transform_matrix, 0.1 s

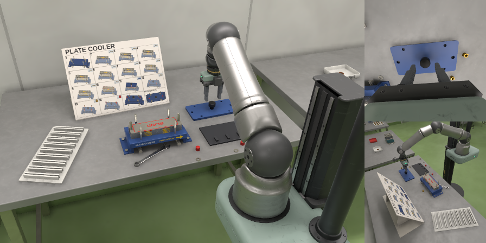R -99 -645 71, 0 0 -100, -100 -1 0, 50. Camera 461 558 856, -27 -77 -57, -95 32 2
matrix: 0.009 -1.000 0.000 -0.099 -1.000 -0.009 0.000 -0.645 0.000 0.000 -1.000 0.071; gripper: 0.050

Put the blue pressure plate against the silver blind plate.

matrix: 0.008 -1.000 0.000 -0.099 -1.000 -0.008 0.000 -0.646 0.000 0.000 -1.000 0.060
